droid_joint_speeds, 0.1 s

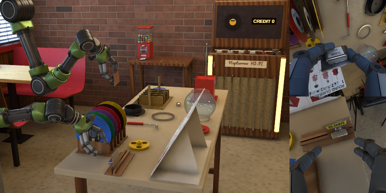R joints -17 0 97 36 -49 90, 597 -33 93, 62 1 -78, -12 -99 -11, 67, tips 0 -42 145, 12 41 147, -12 41 147. L joints -8 12 125 -60 -104 -124, 524 298 313, 25 27 -93, 16 94 32, 30, tips 0 25 145, 12 -14 144, -12 -32 147. Torso joints 688. Base. Camera 1174 -1216 690, -29 91 -28, 95 30 -2

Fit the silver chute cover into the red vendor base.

[0.04, 0.14, -0.37, 0.16, 0.16, -0.23, 0.47, 0.000, 0.000, 0.000, 0.000, 0.000, 0.000, 0.000, 0.000, 0.000, 0.00, 0.00, -0.01, 0.00, 0.00, 0.00, 0.87, 0.000, 0.000, 0.000, 0.000, 0.000, 0.000, 0.000, 0.000, 0.000, 0.000, 0.000, 0.000, 0.00]
